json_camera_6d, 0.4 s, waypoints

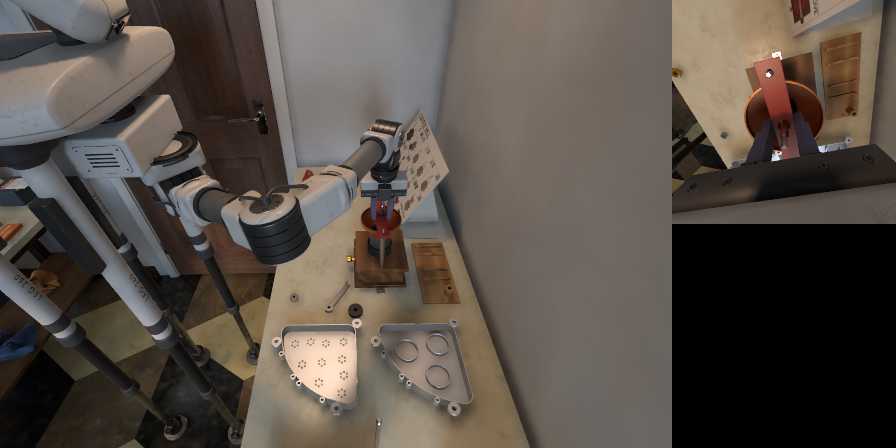R 120 -27 871, 4 75 66, 100 -2 -4, 28. Base. Camera 786, -5 -74 -67
{"arm": {"position": [0.120, -0.027, 0.871], "rotation": [0.021, -0.665, 0.747, 0.999, -0.016, -0.043], "gripper": 0.028}, "base": [0.000, 0.000, 0.000]}

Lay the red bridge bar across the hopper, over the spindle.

{"arm": {"position": [0.120, -0.027, 0.871], "rotation": [0.021, -0.664, 0.747, 0.999, -0.016, -0.043], "gripper": 0.038}, "base": [0.000, 0.000, -0.001]}
